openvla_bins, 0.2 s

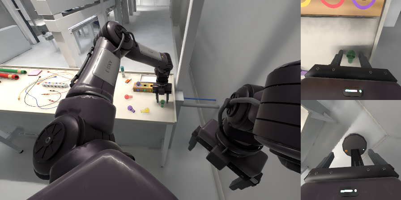R 158 165 322, 0 72 70, 64 53 -55, 110. L 78 6 799, 7 79 61, 98 5 -18, 50. Camera 585, 0 -72 -70

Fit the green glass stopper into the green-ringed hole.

128 128 128 128 128 128 255 128 129 129 128 128 128 117
